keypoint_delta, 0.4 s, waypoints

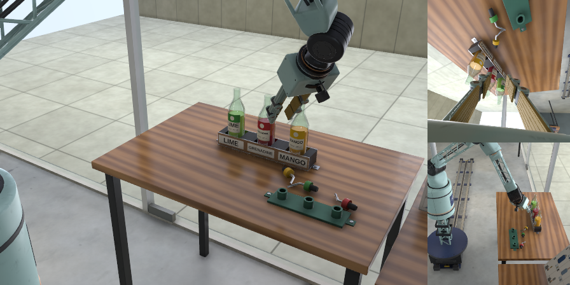R 190 526 1203, -19 79 58, -93 3 -36, 46. Base. Camera 747, 0 46 89, 100 1 0

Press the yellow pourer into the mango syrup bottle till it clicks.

R557579447485488513486485510 B500500500
